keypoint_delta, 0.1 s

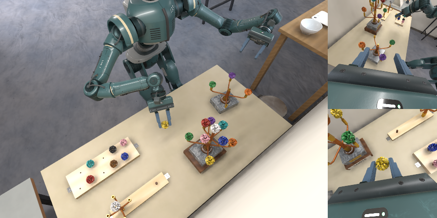R -16 784 409, 18 72 -67, -96 0 -26, 36. L 411 675 747, -56 49 -67, -77 -1 64, 70. Base. Camera 945, -2 85 53, 100 3 0

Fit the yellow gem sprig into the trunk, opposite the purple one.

R537492515510500512538500506 L500500500
